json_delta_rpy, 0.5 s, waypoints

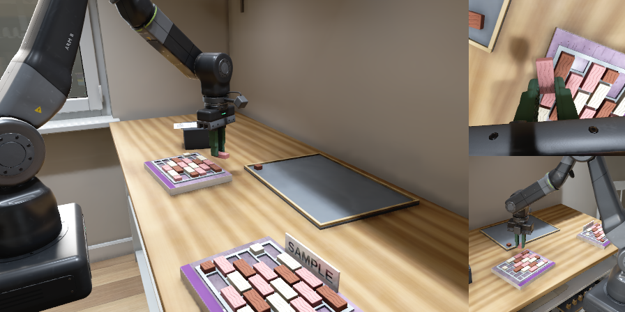R 534 144 74, 0 0 -100, -87 -50 0, 17. Base. Camera 191 -702 370, 40 86 -32, 90 -43 -2

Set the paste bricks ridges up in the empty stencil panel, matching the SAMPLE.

{"arm": {"position": {"x": -84.1, "y": 88.9, "z": -4.0}, "rotation": {"roll": 0.3, "pitch": 0.1, "yaw": -17.0}, "grip": 0.00}, "base": {"forward": 0.0, "left": 0.1, "turn_left": 0.0}}
